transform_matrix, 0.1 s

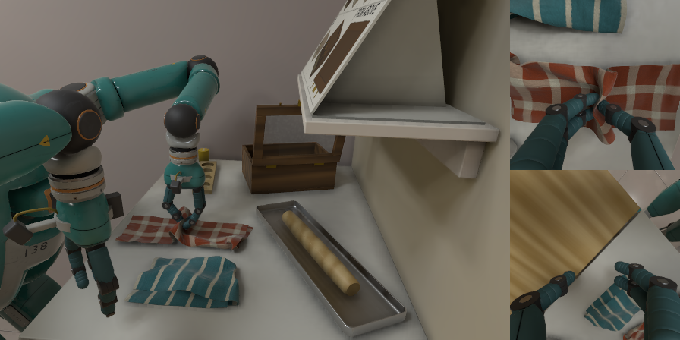R 379 -196 934, 1 0 -100, -76 65 0, 56, tips 0 -37 145, 12 36 147, -12 35 146. L 381 135 856, -1 -1 -100, -100 -6 1, 0, tips 0 11 145, 12 -2 146, -12 -2 146. Base. Camera 648 -545 1269, -15 92 -37, 99 17 2
right matrix: -0.655 -0.756 0.006 0.379 -0.756 0.655 0.001 -0.196 -0.004 -0.004 -1.000 0.934; gripper: 0.056; thumb: 0.000 -0.037 0.145; index: 0.012 0.036 0.147; middle: -0.012 0.035 0.146
left matrix: 0.059 -0.998 -0.014 0.381 -0.998 -0.059 -0.015 0.135 0.014 0.015 -1.000 0.856; gripper: 0.000; thumb: 0.000 0.011 0.145; index: 0.012 -0.002 0.146; middle: -0.012 -0.002 0.146
base: 0.000 0.000 0.000

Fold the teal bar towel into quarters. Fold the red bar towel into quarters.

right matrix: -0.655 -0.756 0.005 0.379 -0.756 0.655 0.001 -0.196 -0.004 -0.003 -1.000 0.934; index: 0.012 0.037 0.147; middle: -0.012 0.036 0.146
left matrix: 0.059 -0.998 -0.014 0.380 -0.998 -0.059 -0.015 0.134 0.014 0.015 -1.000 0.862; thumb: 0.000 -0.012 0.134; index: 0.012 0.015 0.137; middle: -0.012 0.013 0.138
